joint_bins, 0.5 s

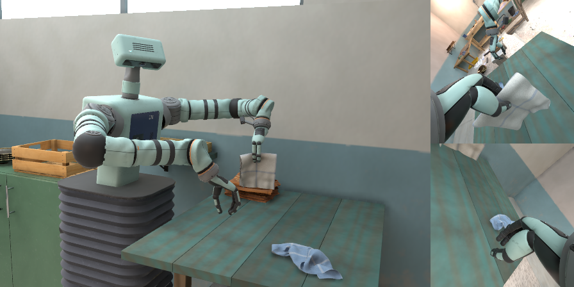R joints 63 69 -61 115 76 -64 57, 509 -189 935, 0 0 -100, 89 46 0, 17, tips 13 25 105, 18 54 105, 3 54 105. L joints 84 60 -63 98 125 -76 0, 506 110 1036, -2 7 -100, -25 96 7, 0, tips 13 -34 103, 18 -46 104, 4 -46 104. Torso joints 249. Base. Camera 926 -1256 1324, -39 91 -16, 92 40 3

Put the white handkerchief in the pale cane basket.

130 128 129 119 137 133 111 54 128 128 128 128 128 128 128 128 128 162 149 122 142 122 123 208 1 128 128 128 128 128 128 128 128 128 128 128 128 128
